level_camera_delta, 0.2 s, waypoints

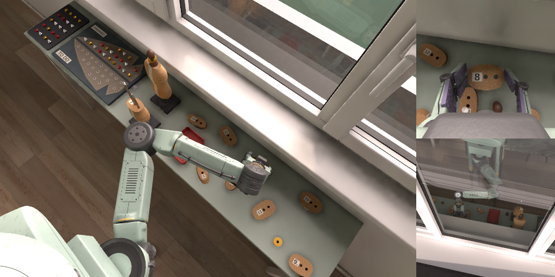R 170 930 299, 25 85 46, 84 5 -54, 75. Base. Camera 1006, -2 92 40, 100 2 0

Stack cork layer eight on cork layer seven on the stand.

R436454524500500500497 B500500500
